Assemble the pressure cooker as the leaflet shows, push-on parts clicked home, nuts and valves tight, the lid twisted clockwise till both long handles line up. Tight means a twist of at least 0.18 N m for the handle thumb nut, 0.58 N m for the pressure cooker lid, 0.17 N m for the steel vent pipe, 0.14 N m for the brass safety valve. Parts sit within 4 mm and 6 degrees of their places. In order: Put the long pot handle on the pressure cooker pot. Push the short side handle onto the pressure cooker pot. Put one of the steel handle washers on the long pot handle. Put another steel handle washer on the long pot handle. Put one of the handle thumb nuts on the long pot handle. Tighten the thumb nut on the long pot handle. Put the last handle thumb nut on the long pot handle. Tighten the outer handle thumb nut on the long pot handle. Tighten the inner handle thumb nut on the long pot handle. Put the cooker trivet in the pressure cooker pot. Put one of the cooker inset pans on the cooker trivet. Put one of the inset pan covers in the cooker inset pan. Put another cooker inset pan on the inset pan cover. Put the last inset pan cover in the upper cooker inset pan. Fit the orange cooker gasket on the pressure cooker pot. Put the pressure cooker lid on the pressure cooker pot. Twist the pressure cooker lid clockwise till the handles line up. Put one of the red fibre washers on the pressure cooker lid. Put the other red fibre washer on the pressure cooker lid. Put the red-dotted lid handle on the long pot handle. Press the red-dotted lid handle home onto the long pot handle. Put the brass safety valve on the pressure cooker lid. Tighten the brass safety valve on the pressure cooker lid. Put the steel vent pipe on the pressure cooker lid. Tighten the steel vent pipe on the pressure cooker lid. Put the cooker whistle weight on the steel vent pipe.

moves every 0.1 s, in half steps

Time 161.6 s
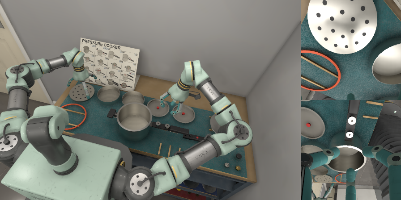C550 R539675386476597499442485420046t500469646i527516647m474515646e586639327 L414719455499600499552501585142t500600635i586450636m414450635e367652403

L456514533503428499500
L456514533501428498500m499500499
L462512527500436500500
L470508523500450500500
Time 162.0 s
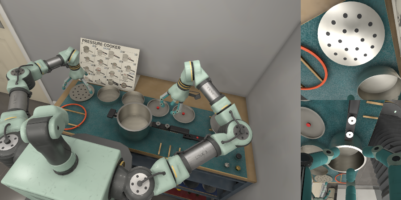C550 R539675386476597499442485420046t500469646i527516647m474515646e586639327 L406721461500600499512501599142t500601634i588449634m413450634e367655402

L482502512500470500500
hold
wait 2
L499498497
hold
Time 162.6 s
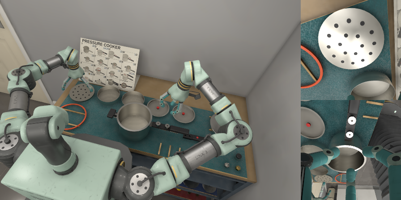C550 R539675386476597499442485420046t500469646i527516647m474515646e586639327 L405722463500600499503501600142t500601634i588449634m413450634e367656403

hold
L502498497
hold
hold
hold
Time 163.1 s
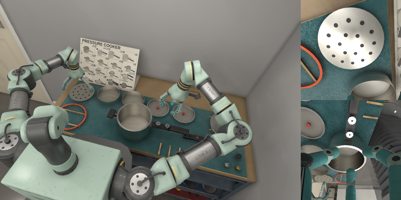C550 R539675386476597499442485420046t500469646i527516647m474515646e586639327 L405722462500600499503501600142t500601634i588449634m413450634e367656403

L499508497t500496503i497502502m503502503
L499522497t500495503i495503503m505503504
L497544498t500486507i483510510m518510510
L498558499t500497502i497502503m504502503
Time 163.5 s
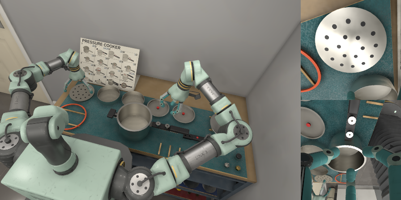C550 R539675386476597499442485420046t500469646i527516647m474515646e586639327 L405727462500600499503501600142t500592639i578455640m423455641e368658403

L497566498499498502500t500490505i487508507m514508507
L498560499t500506497i507496496m492496495
L498546499
L499532497
